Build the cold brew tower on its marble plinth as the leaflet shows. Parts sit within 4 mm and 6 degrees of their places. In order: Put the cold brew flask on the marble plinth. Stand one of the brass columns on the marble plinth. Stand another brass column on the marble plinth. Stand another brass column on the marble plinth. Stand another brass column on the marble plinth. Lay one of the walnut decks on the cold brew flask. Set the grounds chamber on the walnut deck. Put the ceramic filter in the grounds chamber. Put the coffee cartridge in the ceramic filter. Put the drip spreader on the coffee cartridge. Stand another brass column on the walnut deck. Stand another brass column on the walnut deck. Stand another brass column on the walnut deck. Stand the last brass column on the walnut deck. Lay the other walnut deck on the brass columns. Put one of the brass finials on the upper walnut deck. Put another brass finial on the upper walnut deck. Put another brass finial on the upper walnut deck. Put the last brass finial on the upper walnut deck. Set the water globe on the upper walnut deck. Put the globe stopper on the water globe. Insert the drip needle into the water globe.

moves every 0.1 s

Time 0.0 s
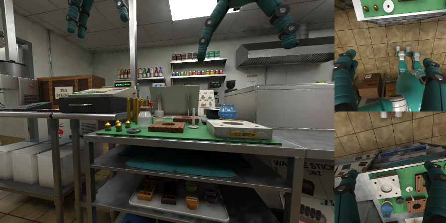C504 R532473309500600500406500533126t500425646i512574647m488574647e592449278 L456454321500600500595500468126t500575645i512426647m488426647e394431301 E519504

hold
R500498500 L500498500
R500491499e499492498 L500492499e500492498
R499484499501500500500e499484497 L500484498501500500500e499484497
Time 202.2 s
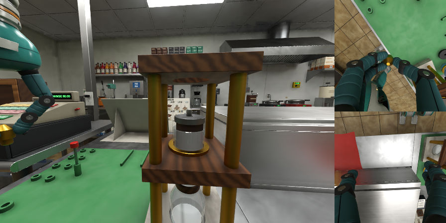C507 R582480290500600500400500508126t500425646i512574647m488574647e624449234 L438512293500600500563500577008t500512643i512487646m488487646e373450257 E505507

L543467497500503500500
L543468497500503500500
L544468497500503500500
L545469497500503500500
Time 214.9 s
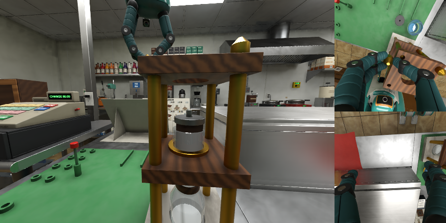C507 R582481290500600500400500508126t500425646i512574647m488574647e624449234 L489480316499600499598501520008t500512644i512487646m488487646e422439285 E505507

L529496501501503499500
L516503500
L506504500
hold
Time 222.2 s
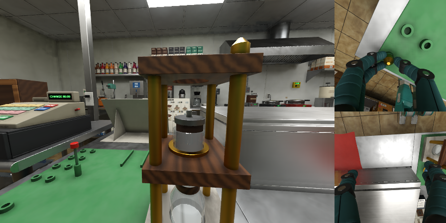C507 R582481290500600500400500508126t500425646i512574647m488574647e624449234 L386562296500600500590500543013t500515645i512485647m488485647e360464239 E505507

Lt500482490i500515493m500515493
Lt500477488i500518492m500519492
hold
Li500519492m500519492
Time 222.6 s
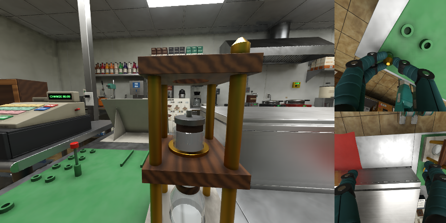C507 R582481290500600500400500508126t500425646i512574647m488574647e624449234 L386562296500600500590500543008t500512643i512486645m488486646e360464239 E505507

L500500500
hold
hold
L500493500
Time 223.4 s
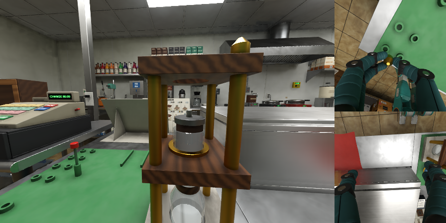C507 R582481290500600500400500508126t500425646i512574647m488574647e624449234 L390549296499600500591500542008t500512643i512487645m488487646e360460236 E505507

L530461498500502500500
L536462498499502500500
Re500499500 L538464498499503500500e505493511
L540466498499503500500
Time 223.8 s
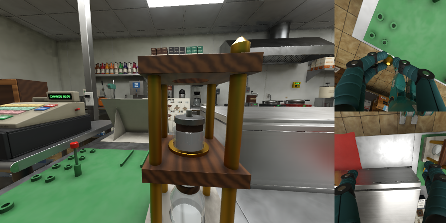C507 R582481290500600500400500508126t500425646i512574647m488574647e624449234 L406532295499600500592501538008t500512643i512487645m488487646e361457237 E505507

L541466498500503500500
L541467497500503499500
L541468497499503499500
L542468498499503500500
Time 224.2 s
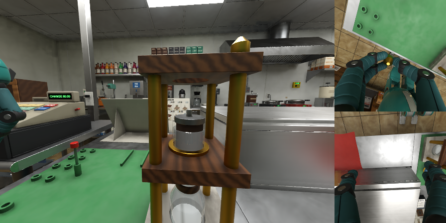C507 R582480290500600500400500508126t500425646i512574647m488574647e624449234 L424518294500600500594500534008t500512643i512487645m488487646e365455246 E505507

L542469498499503500500
L543469498500503500500e522487530
L543470497500503500500
L543471497500503500500
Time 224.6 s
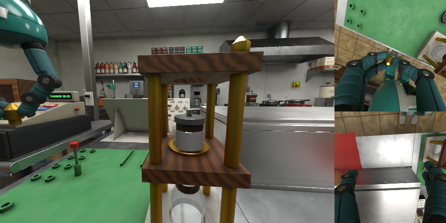C507 R582480290500600500400500508126t500425646i512574647m488574647e624449234 L443504293499600500595501530008t500512643i512487646m488487646e374450259 E505507

L543471497499503500500
L544471498499503500500
L545472498500503499500
L545474497500503499500
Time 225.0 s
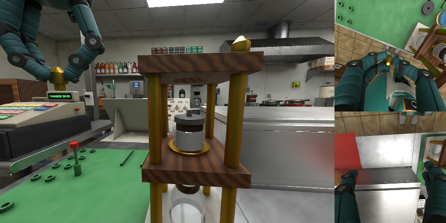C507 R582480290500600500400500508126t500425646i512574647m488574647e624449234 L462492292500600500597500526008t500512643i512487645m488487646e389444272 E505507

L545474497500503500500e542481519
L546475497500503500500e543481516
L546477497500504500500e544483513
L544482497500504500500
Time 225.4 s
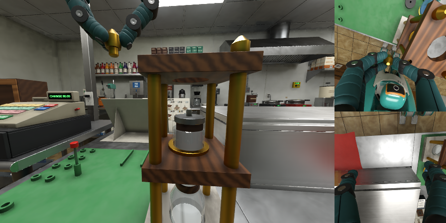C507 R582480290500600500400500508126t500425646i512574647m488574647e624449234 L482481291499600500598501520008t500512643i512487645m488487646e408436279 E505507

L541488498
L529497499500502499500
L516503499
L506504500
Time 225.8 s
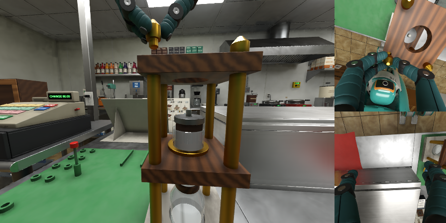C507 R582480290500600500400500508126t500425646i512574647m488574647e624449234 L493480290499600500598501518008t500512643i512487646m488487646e420434282 E505507

hold
hold
hold
L500501500
L499503499
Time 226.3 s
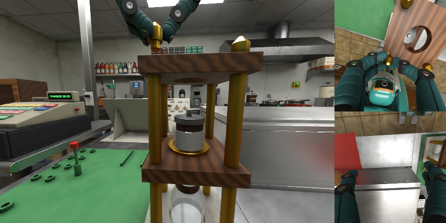C507 R582480290500600500400500508126t500425646i512574647m488574647e624449234 L494481291500600500598500518008t500512643i512487646m488487646e421434283 E505507

L498505499
L498505500
L499505500
L500506500
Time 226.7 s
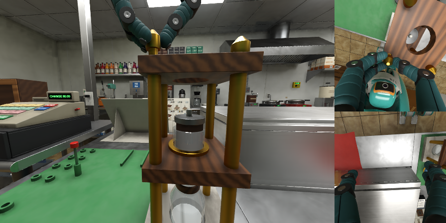C507 R582480290500600500400500508126t500425646i512574647m488574647e624449234 L493483290500600500598500518008t500512643i512487646m488487646e420435283 E505507

L501506500t500480490i500519491m500519491
L500505500
L500505500
L500505500
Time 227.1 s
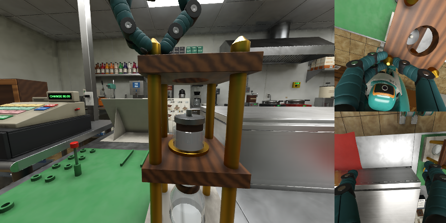C507 R582480290500600500400500508126t500425646i512574647m488574647e624449234 L493486290500600500598500518008t500512644i512487645m488487646e420436284 E505507

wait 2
Lt500484492i500515493m500515493
Lt500494498i500506498m500506498
Lt500501500i500499500m500499500
Lt500502500i500498500m500498500
Lt500503500i500497500m500497500
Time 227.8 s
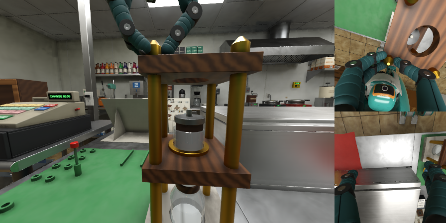C507 R582480290500600500400500508126t500425646i512574647m488574647e624449234 L493486290500600500598500518013t500515644i512485646m488485646e420437284 E505507

Lt500503500i500496500m500496500
Lt500508500i500492500m500492500
Lt500508501i500491501m500491501
Li500494501m500494501
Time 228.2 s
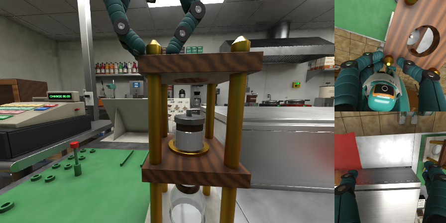C507 R582480290500600500400500508126t500425646i512574647m488574647e624449234 L493486290500600500598500518027t500522644i512477646m488478646e420437284 E505507

Lt500504501m500496501
Lt500503501m500497501
L500497500t500503501m500497501
L500493500t500503501m500497501
L500486500t500501500m500499500
